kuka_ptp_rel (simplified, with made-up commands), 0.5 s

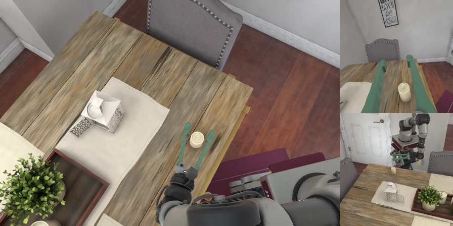R joints 4 55 -7 119 -63 78 -8, 320 -285 208, -54 -83 -17, -84 54 0, 62. Torso joints 223. Camera 457 -89 978, -7 -34 -94, -97 23 -1

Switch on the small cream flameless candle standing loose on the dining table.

PTP_REL {A1 0.02, A2 -0.51, A3 0.04, A4 0.21, A5 0.00, A6 0.20, A7 -0.25}
SET_torso({t1 -17.1})
